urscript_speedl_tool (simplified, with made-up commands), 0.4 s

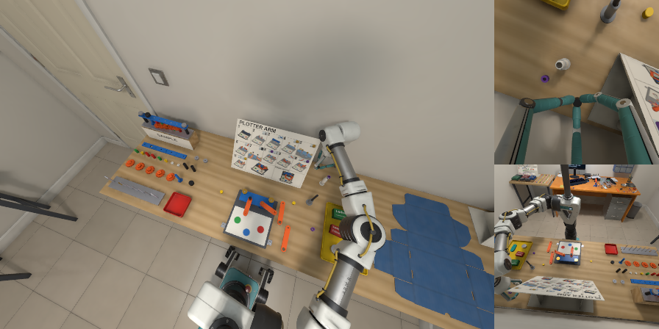R 392 799 438, 0 100 1, -89 0 46, 10, tips 0 -10 199, 11 6 199, -10 6 199. Base. Camera 1680, 0 87 49, 100 0 0

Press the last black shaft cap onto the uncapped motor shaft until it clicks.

speedl(in_tool([0.238, 0.011, -0.059, 0.00, 0.01, 0.02]), a=5)
rq_move(255)
set_thumb([0.000, 0.000, 0.000])
set_index([0.000, 0.000, 0.000])
set_middle([0.000, 0.000, 0.000])
set_base([0.000, 0.000, 0.000])
